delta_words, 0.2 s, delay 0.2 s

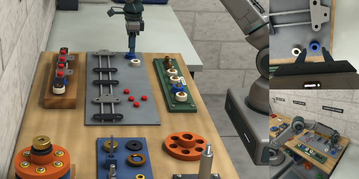R 19 655 1696, 1 100 0, -8 0 100, 54. Base. Camera 698, 2 44 90, 100 -5 0

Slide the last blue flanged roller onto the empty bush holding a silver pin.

R left 1 away 2 tipaway 1 B500500500
